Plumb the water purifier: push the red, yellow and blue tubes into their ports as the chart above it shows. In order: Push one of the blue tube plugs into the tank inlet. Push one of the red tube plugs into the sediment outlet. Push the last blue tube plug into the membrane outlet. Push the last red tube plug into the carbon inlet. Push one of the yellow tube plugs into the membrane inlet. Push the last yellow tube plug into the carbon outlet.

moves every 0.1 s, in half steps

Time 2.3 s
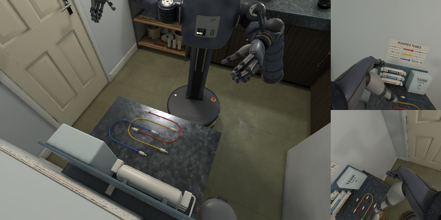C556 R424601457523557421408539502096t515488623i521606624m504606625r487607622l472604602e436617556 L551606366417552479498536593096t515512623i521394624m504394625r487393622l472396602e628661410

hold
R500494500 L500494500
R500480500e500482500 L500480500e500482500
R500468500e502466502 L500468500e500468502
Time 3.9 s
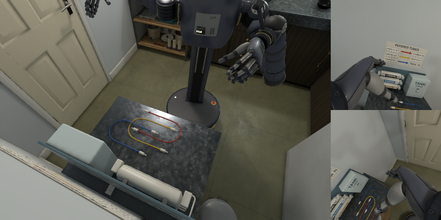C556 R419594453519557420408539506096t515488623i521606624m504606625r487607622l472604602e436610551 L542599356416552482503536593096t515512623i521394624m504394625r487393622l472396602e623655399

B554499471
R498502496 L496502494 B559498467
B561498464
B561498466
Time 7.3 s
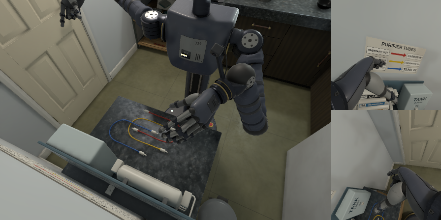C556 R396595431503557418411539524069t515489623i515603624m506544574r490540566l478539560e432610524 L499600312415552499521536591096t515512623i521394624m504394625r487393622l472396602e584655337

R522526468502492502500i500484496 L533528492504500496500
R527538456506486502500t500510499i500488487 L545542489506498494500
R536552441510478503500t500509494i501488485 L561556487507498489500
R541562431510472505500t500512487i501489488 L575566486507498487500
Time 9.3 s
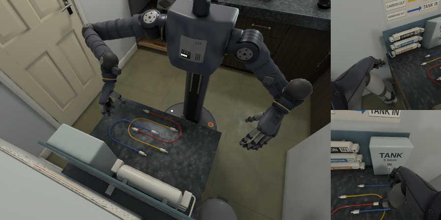C556 R440664359540587471429510430019t517523607i517571608m506544574r490540566l479539560e398630460 L572654328458590509540510591096t515512623i521394624m504394625r487393622l472396602e639672385

R541572429499470512500 L508504505
R541574429497472512500 L504502502502502498500
R541576431497474512500
R541576433497476510500 L500500500500500500500
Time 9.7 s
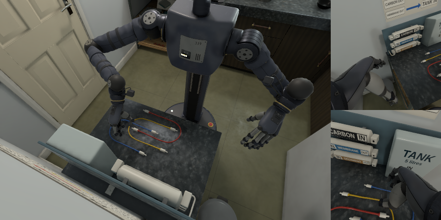C556 R450681343537590479445503416019t517523607i517571608m506544574r490540566l479539560e402641443 L573654329460591510542508591096t515512623i521394624m504394625r487393622l472396602e640671386

R536572441496482506500
R529564454498490504500
R522552466e521524464
R514540477498500502500
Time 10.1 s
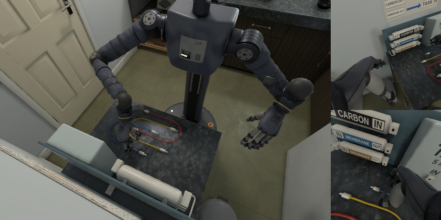C556 R457695332536592482454501411019t517523607i517571608m506544574r490540566l479539560e408649432 L573654329460591510541509591096t515512623i521394624m504394625r487393622l472396602e640672386

R509530485
R506520494
R502512498
R500506500
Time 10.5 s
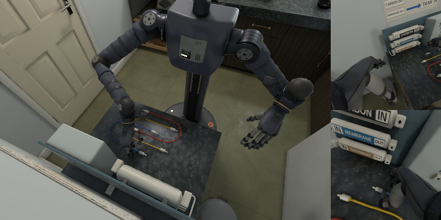C556 R458701330535592481454500411019t517523607i517571608m506544574r490540566l479539560e410652430 L573654329460591510541509591096t515512623i521394624m504394625r487393622l472396602e640672386

R500502500
hold
hold
R500506500500500498500
R502514498
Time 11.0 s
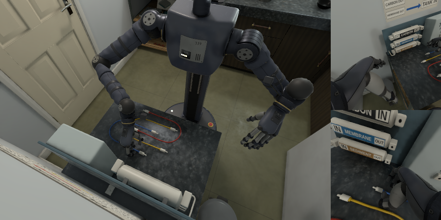C556 R458701330536591481454500411019t517523607i517571608m506544574r490540566l479539560e410652430 L573654329460591510541509591096t515512623i521394624m504394625r487393622l472396602e640672386

R504522498500498498500
R504526498498498498500
R504528498498500498500
R504528498
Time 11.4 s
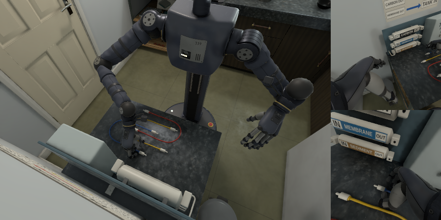C556 R459707329537591481455500411019t517523607i517571608m506544574r490540566l479539560e411655430 L573654329460591510541509591096t515512623i521394624m504394625r487393622l472396602e640672386

R504526498500500498500
R506522498
R504518498
R502512498
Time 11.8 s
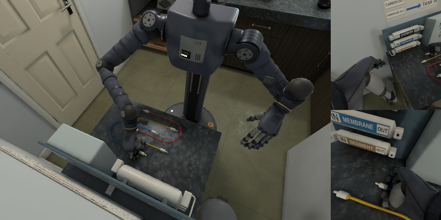C556 R460712329538590481455500411019t517523607i517571608m506544574r490540566l479539560e413658430 L573654329460591510541509591096t515512623i521394624m504394625r487393622l472396602e640672386

R502506500
R500504500
hold
R500500500
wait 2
Rt500505500i500495500
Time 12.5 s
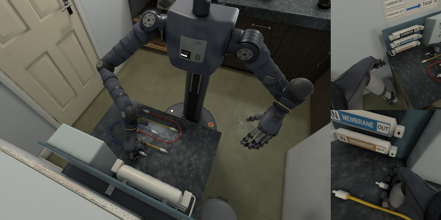C556 R460713329538590481454500411019t517523607i517571608m506544574r490540566l479539560e413658430 L573654329460591510541509591096t515512623i521394624m504394625r487393622l472396602e640672386

hold
Ri500495500
Ri500495500
Rt500501500i500495500
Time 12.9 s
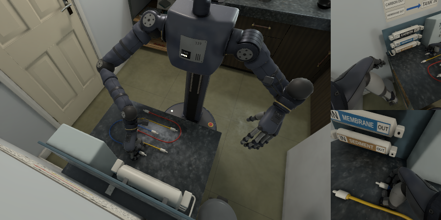C556 R460713329538590481455500411012t517528607i517565608m506544574r490540566l479539560e413658430 L573654329460591510541509591096t515512623i521394624m504394625r487393622l472396602e640672386

Rt500502500i500495500
Rt500503500i500495500
Rt500504500i500495500
Rt500504500i500495500
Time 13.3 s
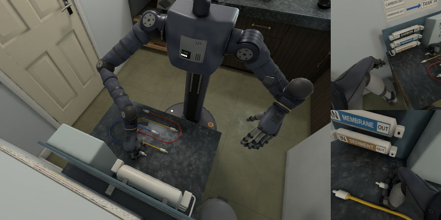C556 R460713329538590481455500411006t517530607i518560608m506544574r490540566l479539560e413658430 L573654329460591510541509591096t515512623i521394624m504394625r487393622l472396602e640672386

Ri501495500
Rt501504498i501495497
Rt502516491i503484489m500500497r500500498l500501498
Rt504526482i506477480r500500497l501500497
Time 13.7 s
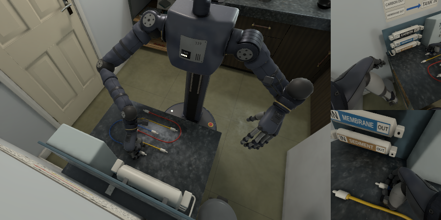C556 R460713329538590481454500411003t518533606i519557608m506544573r490540566l479539559e413658430 L573654329460591510541509591096t515512623i521394624m504394625r487393622l472396602e640672386

Rt503523485i504479484m500500497
R500496500t502520489i503481488m500500497r500500497l501501497
R500488500t502515493i503485492m500500497r500500497l501501497
R498478502t502513493i503486492m500500497e492484499
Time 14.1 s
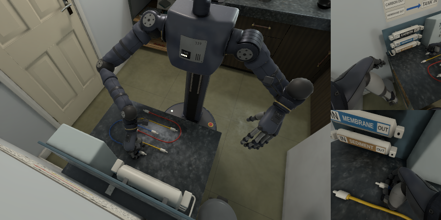C556 R460712329538590481454500411001t517534606i519557608m506544569r490540562l479540555e413658430 L573654329460591510541509591096t515512623i521394624m504394625r487393622l472396602e640672386

R496468504m500500497r500500497l500500498
R489458511502508500500m500500497l500500498
R479450520506520500500
R474452528510532497500m500500497r500501498l500501498
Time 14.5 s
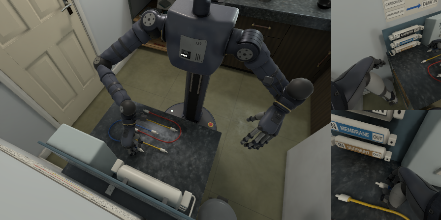C556 R458703331537591480448502414002t518534606i518557608m506544566r490540559l479540553e410654431 L573654329460591510541509591096t515512623i521394624m504394625r487393622l472396602e640672386

R468458532512544495500t502515492i504484490
R466466535514550493500t502518490i504481488m500501498e492490507
R464474535513552491500t503521487i505479485r499501499l500501499e494490502
R464480533511552489500t503523485i505477483m500501499r499501499e496494502
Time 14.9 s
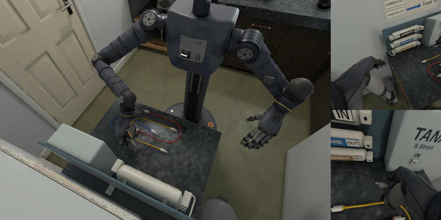C556 R450695338534591475422512439002t518534606i519557608m506545563r490541557l479541552e408652433 L573654329460591510541509591096t515512623i521394624m504394625r487393622l472396602e640672386

R466484531511552489500t504526482i506475480
R464486529511554487500t504528479i507473477r500501499
R464488529509554485500
R464490529507552485500r500501499
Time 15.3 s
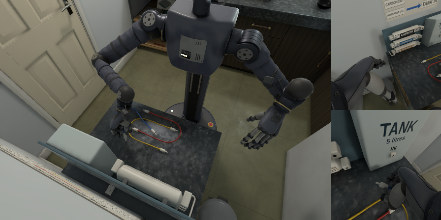C556 R443692345531589468406524476001t517535606i518557608m506545563r490542556l478542551e408652434 L573654329460591510541509591096t515512623i521394624m504394625r487393622l472396602e640672386

R464492529505552486500t504526482i506474479
R462492525505552486500t503522485i505477482m500501499r500501499l500501499e496498506
R457494521503554486500t503518488i505480486m500501498r500501498l500501498e496496506
R457494517501550486500t502514492i503483490
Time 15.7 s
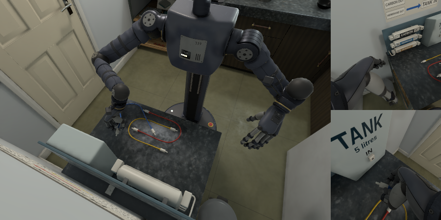C556 R434690350526587458408535515002t517535606i519557608m506546562r490543555l478543550e408652436 L573654329460591510541509591096t515512623i521394624m504394625r487393622l472396602e640672386

R459498511499542488500t502512493i503485491
R460500499499530492500m500499501r499500500l500499501
R463502487500518496500
R472504480500508498500
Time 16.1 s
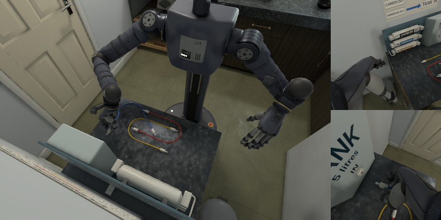C556 R425690350521585452417541537002t518534606i518557608m506545562r490543555l478542550e408652437 L573654329460591510541509591096t515512623i521394624m504394625r487393622l472396602e640672386

R482504479 L500500500
R489502485
R495500492
Rr500500501
